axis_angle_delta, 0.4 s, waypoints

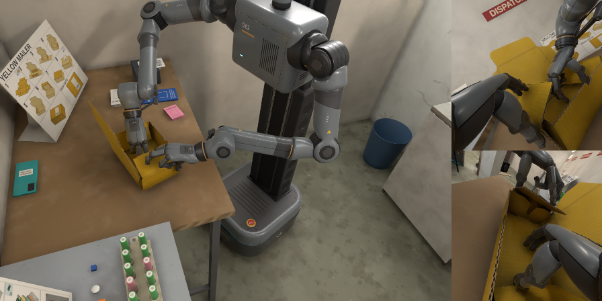R 530 -147 818, 0 1 -100, 48 88 1, 62, tips 16 5 123, 27 84 125, 6 84 124, -13 41 66. L 536 1 885, 41 -39 -82, -70 43 -56, 96, tips 18 12 122, 29 -101 125, 6 -101 125, -13 -41 67. Base. Camera 909 672 1743, -48 -49 -72, -75 66 5

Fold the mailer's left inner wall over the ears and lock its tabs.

right position: -0.2 -0.2 -1.4; rotation: 0.96 0.16 0.24 0.7; gripper: 5.7; thumb: 0.1 0.5 0.1; index: 0.0 0.0 0.0; middle: 0.0 0.0 0.1; ring: 0.0 0.0 0.0
left position: 0.3 -0.8 -0.5; rotation: 0.60 0.24 -0.76 12.4; gripper: 4.5; thumb: 0.0 -3.8 0.3; index: -0.1 1.8 0.1; middle: 0.0 1.8 -0.1; ring: 0.0 0.0 -0.3
base: 0.0 0.0 0.0
